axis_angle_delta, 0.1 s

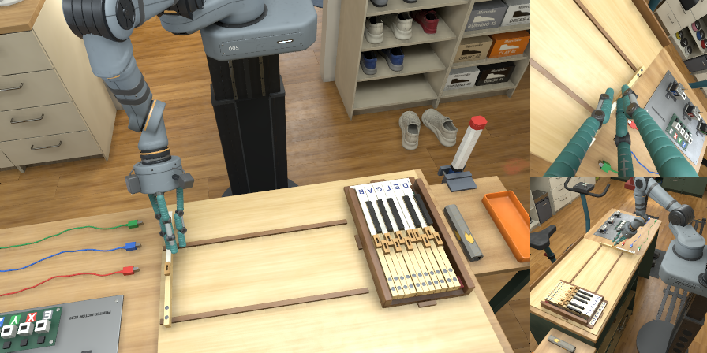R 559 -221 115, 58 1 -82, 82 0 58, 19. Camera 1039 -20 893, -64 3 -77, 13 99 -7

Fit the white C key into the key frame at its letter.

position: -0.3 -2.9 -0.4; rotation: -0.57 0.82 0.03 0.8
